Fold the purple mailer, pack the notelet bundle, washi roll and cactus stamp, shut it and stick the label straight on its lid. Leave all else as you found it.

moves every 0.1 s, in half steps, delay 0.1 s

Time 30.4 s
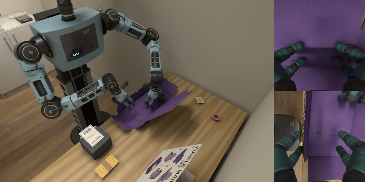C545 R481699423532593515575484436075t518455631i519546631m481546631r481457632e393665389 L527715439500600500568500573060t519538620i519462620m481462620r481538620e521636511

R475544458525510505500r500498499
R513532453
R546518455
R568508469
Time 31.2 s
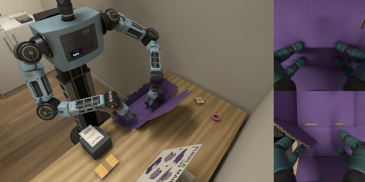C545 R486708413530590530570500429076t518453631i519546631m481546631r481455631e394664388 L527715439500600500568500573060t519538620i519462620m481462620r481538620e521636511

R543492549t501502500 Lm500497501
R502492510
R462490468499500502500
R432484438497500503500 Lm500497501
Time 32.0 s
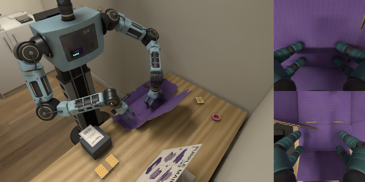C545 R482703410529592527570500428074t519455631i519546631m481546631r481455631e391663385 L527715439500600500568500573060t519538620i519462620m481462620r481538620e521636511

R501474412484504507500 Lm500496501
R534480403483504504500
R557490404483504501500 Lt499500501r500499501
R571506416484504494500
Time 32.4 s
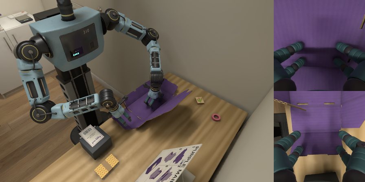C545 R479699397525595519569496427075t519455631i519546631m481546631r481455631e391660379 L527715439500600500568500573060t519538620i519462620m481462620r481538620e521636511

R576524441486506488500
R574544484495506481500
R560550525504504480500 Lt500501501
R523542551513500485500
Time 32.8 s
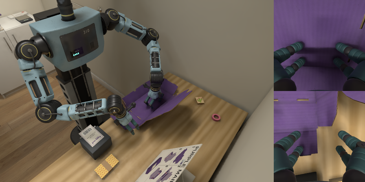C545 R491701386529595512566488426075t519455631i519546631m481546631r481455631e399657378 L527715439500600500568500573060t518538620i519462620m481462620r481538620e521636511

R487524562519494495500
R463506568524490502500 Li500502501
R457498573525490508500
R460494581515492510500
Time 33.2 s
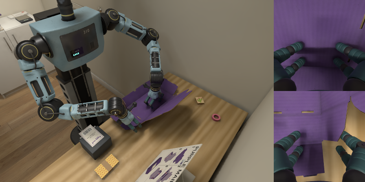C545 R492706395534592520567492426076t519455631i519547631m481546631r481455631e397660382 L527715439500600500568500573060t518538620i519462620m481462620r481538620e521636511

R473496585504496511500i500498500 Lt501501501
R503496581i500497500
R530498573498498506500
R553500568i500496501
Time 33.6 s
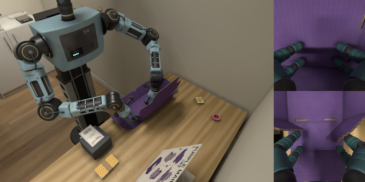C545 R487705408528592526569499428077t519455631i519548631m481546631r481455631e396662386 L527715439500600500569500573060t519538620i519462620m481462620r481538620e521636511

R561500564
R556500558 Lr500498500
R545498546 Lt500501500
R529498527
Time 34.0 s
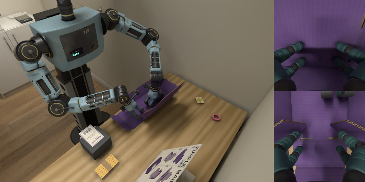C545 R495705418527593526570500428073t519455631i519544631m481546631r481455631e406662391 L527715439500600500569500573060t519538620i519462620m481462620r481538620e521636511

R514500514t499499500
Ri500501500
Lm500496501r500498501
Ri500502500 Lt500501501
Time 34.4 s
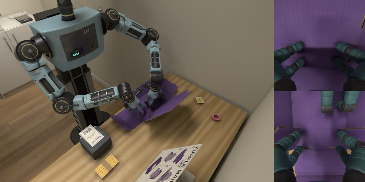C545 R499705422527593526570500429073t518455631i519543632m481546631r481455631e410661394 L527715439500600500569500573060t519538620i519462620m481462620r481538620e521636511

hold
hold
Rt501499500i500502499
R504502498i500503499
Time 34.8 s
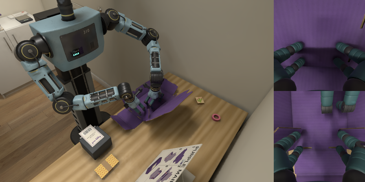C545 R499705422527593526570500429074t518455631i519544632m481546631r481455631e409661394 L527715439500600500569500573060t519538620i519462620m481462620r481538620e521636511

Lt499501501
hold
hold
hold
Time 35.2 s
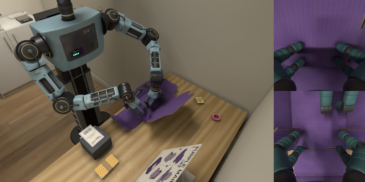C545 R499705422527593526570500429076t519454631i519546631m481546631r481455631e410661394 L527715439500600500569500573060t518538620i519462620m481462620r481538620e521636511

hold
R483500483e481502482
R463498463 Lt500501501
R438494440t500501500
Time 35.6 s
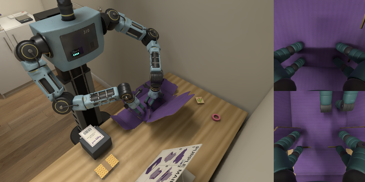C545 R498705420527593526570500429076t519454631i519546631m481546631r481455631e409661393 L527715439500600500568500573060t518538620i519462620m481462620r481538620e521636511

R423486424i500498500m500499500r500502500 Lm500496501
R412476418t500504500i500492500m500493500r500508500 Li500501502m500496502
R407466421t500508500i500486500m500487500r500513500 Lt501501502
R393462447t500501500i500500501m500499500r500499500
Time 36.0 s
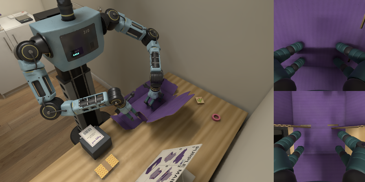C545 R486702409528592526570499428070t519457631i519542631m481542631r481459631e398662386 L527715439500600500569500573060t518538620i519462620m481462620r481538620e521636511

R380462469t500498500i500504500m500504500 Lt501501501r500499501
R377472475 Li500501501
R385484469499500504500
R405502457498500506500
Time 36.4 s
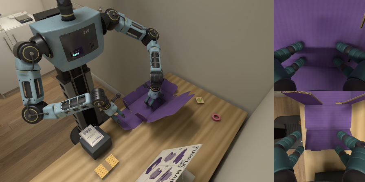C545 R467697402528592526570499428070t519456631i519543631m481543631r481457631e380661380 L527714439500600500569500572060t519538620i519462621m481462621r481538620e521636511

R428514452496500507500
R454516464 Lt500501501m500495501
hold
hold
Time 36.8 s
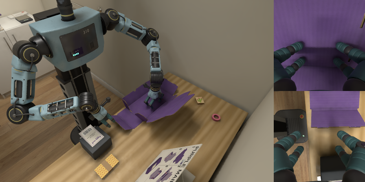C545 R456698396526594524570500428071t519456631i519544631m481544631r481456631e367658377 L527714439500600500569500572060t519538620i519462620m481462621r481538620e521636511

Li500501500
Lt499501500
R502502501499500502500 Lm500495500
hold
hold
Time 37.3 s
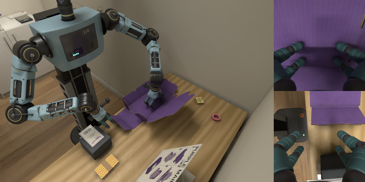C545 R455698395525594524570500428071t519456631i519544631m481544631r481456631e366657376 L527715439500600500569500573060t518538620i519462620m481462620r481538620e521636511

R501500498 Lr500500501
Lr500500501
R501502498 Lt500500501r500500501
R501512498499500502500 Li500500501r500501500
R501524496497498503500 Lm500497501
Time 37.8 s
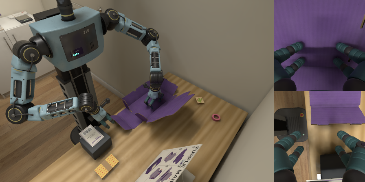C545 R455699395525594524570500428071t519456631i519544631m481544631r481456631e367657376 L527715439501600500569499573060t518538620i519462620m481461620r481538620e521636511

R501540496496498505500
R504550495 Lt501500500
R507554501500500500500 Lt501500501
R512552510503500497500
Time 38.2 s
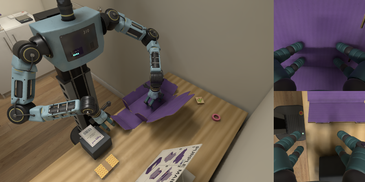C545 R456705394523595523570500429071t519456631i519544631m481544631r481456631e367658377 L527715439500600500569500572060t519538620i519462620m481461620r481538620e521636511

R523538522506500492500 Li500500502
R534524534506500492500
R542512543497500503500 Lm500498502
R547506547486500514500 Lr500500501
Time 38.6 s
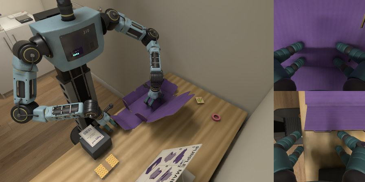C545 R459711398526593525570500429071t519456631i519544631m481544631r481456631e369660380 L527715439500600500569500572060t519538620i519462620m481461620r481538620e521636511

R547504547479500522500
R544498545478500523500m500498501 Lr500500501
R533482533486500514500 Lt500499501
R522466521496500505500 Li500499501
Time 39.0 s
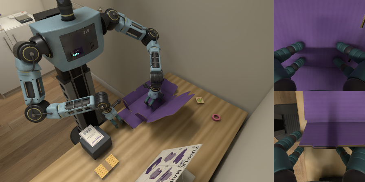C545 R466711404515598515570500429072t519456631i519544631m481545631r481456631e381663383 L527715439500600500569500572060t519538620i519462620m481462620r481538620e521636511

R515456513504500495500
R514454514508498494500i500500501
R517456517
R522456521 Lt499499501
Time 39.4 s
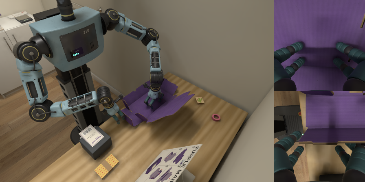C545 R468705407517597516570500429072t519456631i519544631m481544631r481456631e385663384 L527715439500600500569500572060t519538620i519462620m481461620r481538620e521636511

R525458523 Lm500499501
R528462526500500500500t500498500i500501500m500502500r500498500
R526468528i500502500
R523476532498502499500r500499500 Lr500501500
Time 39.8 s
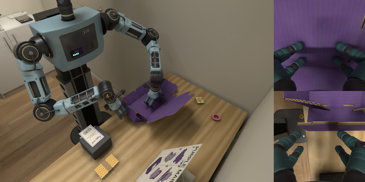C545 R472698411517597517570500429073t519455631i519544632m481544631r481455631e390663385 L527715439500600500569500573060t518538620i519462620m481461620r481538620e521636511

R512484542494506495500
R499490554486510491500i500502499e503508518
R487496565478516486500 Lt500499500
R483498570470522486500i500498500
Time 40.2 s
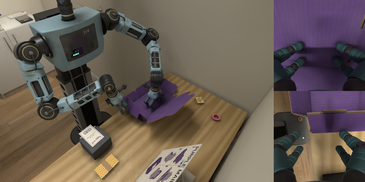C545 R474695417521597512567495426078t519454631i519549631m481545631r481455631e393664387 L527715439500600500568500573059t518538620i519462620m481461620r481538620e521636511

R495504571457532482500i500497500 Lm500500501
R509508567450538482500i500496500 Li500498500
R524508546456532484500i500495500
R533504520472520490500 Lt501499501i500498501m500500501
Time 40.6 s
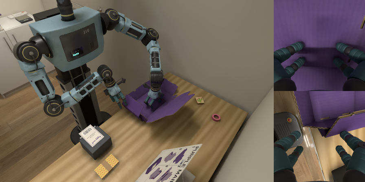C545 R473696427529594485552471419078t519454631i519549630m481545631r481455631e395666394 L527715439500600500569500573060t518538620i519462620m481461620r481538620e521636511

R543502486487506494500i500495501
R550502466494498498500t500503497i500493496m500496496r500505494 Lm500501500
R550502466496486499500i500493491m500496495r500506492
R546504479493470499500t500500501i500486484m500490487r500514484 Lt500500501
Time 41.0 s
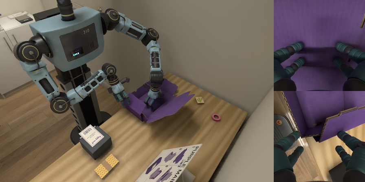C545 R480696426532591475547462420071t519455630i519542629m481543630r481457628e401666398 L527715439500600500569500572060t519538620i519462620m481461620r481538620e521636511

R543510499486442501500i500487484m500485483r500514484e524480462 Lm500502501r500501501
R539514512477416502500i500489488r500511488e523474451
R533520520477402502500t500506499i500501502m500498499r500497502e516472443
R523520522480400502500t500512499i500499505m500501507r500499505 Lt500500501
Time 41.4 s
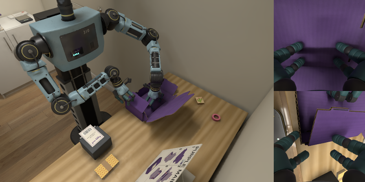C545 R487697425539590479570456443060t519453631i519529613m481529614r481472613e405663393 L527715439500600500569500572060t519538620i519462620m481461620r481538620e521636511

R517520520489410501500t500516498i500494503m500496506r500505503 Lr500501501
R511520517493426502500t500515498i500489499m500491502r500510499
R508518509497452503500t500512497i500488497m500490497r500510497
Rt500511496r500506497
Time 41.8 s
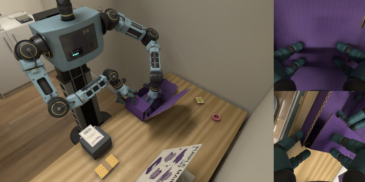C545 R489699429546588492587453485050t519462629i519528617m481530620r481475617e406659385 L527715439500600500569500572059t519538620i519463620m481462620r481539620e521636511

R505516504i500492497m500491497
Rt499510496i500492497m500491497r500502498
Rt499512489i500488492m500488492r500505493 Li500497501
hold
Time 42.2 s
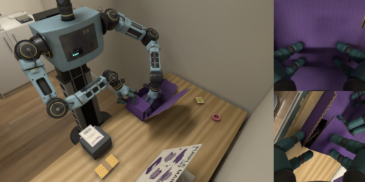C545 R489699429547588496588453491046t519464626i519526615m481528617r481480614e405658383 L527715439500600500569500572059t519538620i519463620m481462620r481539620e521636511

R502514501499498504500t500511491i500489493m500488492 Lm500502500
Rt500511491i500492494m500490492r500502496
Rt500512489m500492493r500501496
Rt500508492i500498499m500498497r500498499 Lr500500501
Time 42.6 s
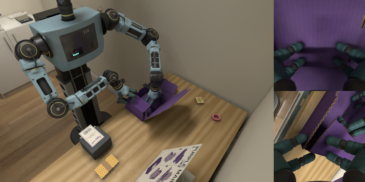C545 R489699430547588496588453492031t519471616i519518606m481519609r481485607e406658383 L527715439501600500569499572060t519538620i519462620m481462620r481538620e521636511

Rt500505495i500500501m500502500r500496501 Lr500500501
Rt500503498i500502502m500504502r500495502 Lt499499501r500500501
Rt500502499i500503503m500505503r500495502 Li500497502r500501500
Rt500501500i500504504 Lr500501500
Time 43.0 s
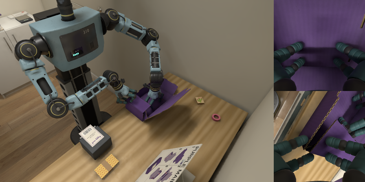C545 R489700430546588496588453492029t519473611i519518605m481519607r481481607e405658383 L527715439501600500569499573059t518538620i519462620m481462620r481538620e521636511

R502506494m500504502r500497501 L496520502r500501500
R493506484t500501500i500505504 L486518491m500502501r500501500
R483506470500500503500t500501500m500503502r500498501 L476516479r500500501
R468506455t500500499 L461514462500500500500t500499500r500499500
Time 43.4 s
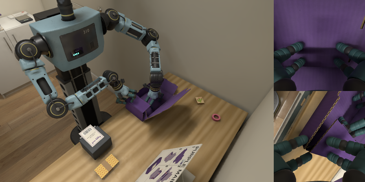C545 R489700429546589496588453492030t519473612i519520605m481523609r481478608e405658383 L526715439500600501568499573059t518539620i519464620m481463620r481539620e521636511

R458508441t500499500 L447514448498498499500i500494501r500499500
R450508435499500502500m500501500 L441514440
R448508435r500499500e441482453 L438514440498498499500t500497500i500492502m500495501r500498500
R445508435500498503500t500501500i500500502r500500501 L440514441500498500500i500492502m500494501
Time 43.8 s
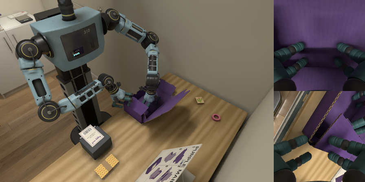C545 R483700421547588497588453493034t519473612i519523607m481524610r481477609e398657377 L520715431500600501568499574059t518539620i519465620m481467620r481540620e520638505

R446510436t500501499i500504504m500502501r500497502 L442514441t501496500i500492502m500493501r500497500
R448510435499498504500i500505505r500497502 L442514441500496500500i500491502m500493501
R457508445 L450514450m500493502
Ri500504505 L466514469i500490502m500493502r500497500
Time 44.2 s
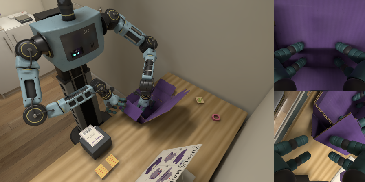C545 R474700411546589498589454494035t519474611i519525609m481526610r481475610e387653370 L511715422500600501567499575057t519537620i519464620m481464620r481539620e518642496

R486502486i500503503 Lr500497500
Lt500499500m500493501
L493514499
R498502499 Li500491501m500493501
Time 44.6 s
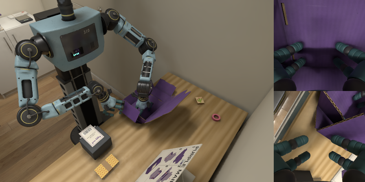C545 R472700408545589498589455495037t519474611i519527612m481526610r481474611e383651367 L509715419500600500566500575058t519537620i519462620m481462620r481537620e516643493

R498500499500500500500 L498500499500500500500t500500501
hold
Ri500501500 L500500500m500496501
Li500495500r500501500
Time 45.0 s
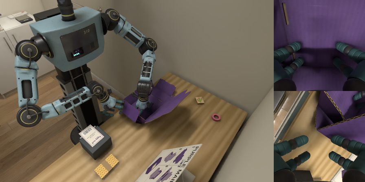C545 R472700408546589498589454495038t519474611i519527612m481526610r481474611e383651367 L508714419499600500566500575063t519537620i519458621m481459621r481537620e517643493

Lt499500500i500497500m500499500
Li500498500
Ri500501500 Li500499499m500501499r500501500
Ri500501500 L497504500t500501499i500500499m500502499
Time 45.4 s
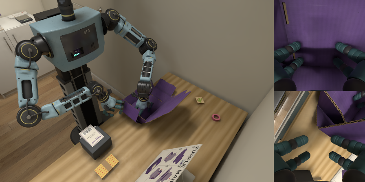C545 R472700408545589498589454495037t519474611i519527611m481526610r481474611e383651367 L509714419500600500566500575063t518537621i519458621m481458621r481537620e517643493

R496502499i500500499 L494510498i500501499m500503499
R489502491 L486516491500498497500i500501499
R475502474 L474516475
R465502460 L461516462i500499500m500501500
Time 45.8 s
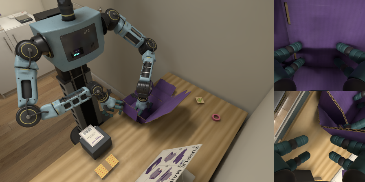C545 R471700407545589498589455495037t519474611i519526611m481526610r481474611e382651367 L508715418500600500566500575061t518539620i519461620m481462620r481539620e516643493

R462502452 L455514454500498500500i500499501
R467502459 L458514460t501499501i500498501m500498501
R476500472 L471514473
R488500487 L482512487m500497502r500499501
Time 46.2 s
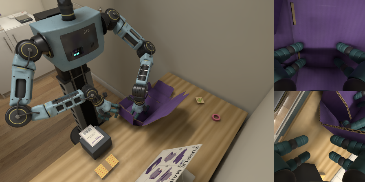C545 R465701401546589498589454495036t519474611i519526611m481526610r481474611e375648364 L502715412501600501565499576059t519539620i519463619m481465619r481539620e514644486

L490502497497502500500i500497502m500496502
R500500500 L493488502498504499500t500488492i500509493m500508493r500488492
L496464502500506500500t499486490i500512490m500510490r500487490
L499436504500506500500i500499500m500510490r500489490
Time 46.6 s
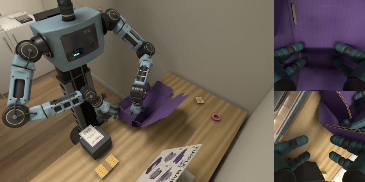C545 R465701399545589498589455495036t519474611i519526611m481526610r481474611e373647363 L501714411501600500566499575049t518532616i519466617m481468617r481533617e513645485

L509408511t500499499i500501499m500500499r500499499
L522396521t500495497i500512494m500509496r500491496
L536398528499496504500t500498498i500507494m500503498r500497498
L550408537501486511500i500502497m500502498r500499498
